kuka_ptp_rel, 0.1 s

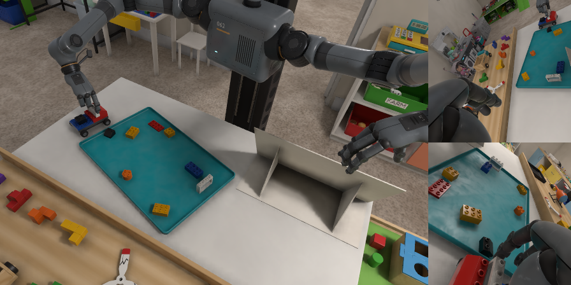R joints 44 83 -49 92 124 -63 -67, 549 -349 848, 1 1 -100, 26 97 2, 38, tips 16 8 124, 27 81 125, 6 45 64, -14 42 56. L joints 41 99 -8 68 123 -104 -51, 461 560 1161, 0 0 -100, -62 78 0, 96, tips 17 13 122, 29 -106 123, 6 -107 125, -18 -107 121. Torso joints 579. Base. Camera 1008 502 1607, -59 -36 -72, -59 80 8

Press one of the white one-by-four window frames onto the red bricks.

R: PTP_REL {A1 0.00, A2 0.12, A3 0.06, A4 0.15, A5 0.03, A6 0.00, A7 0.08}
R: GRIP(23.6)
R: SET_thumb({thumb_x -1.5, thumb_y -10.0, thumb_z 1.5})
R: SET_index({index_x 0.5, index_y 9.5, index_z 2.5})
L: PTP_REL {A1 -0.11, A2 0.06, A3 0.04, A4 -0.02, A5 0.08, A6 0.03, A7 -0.06}
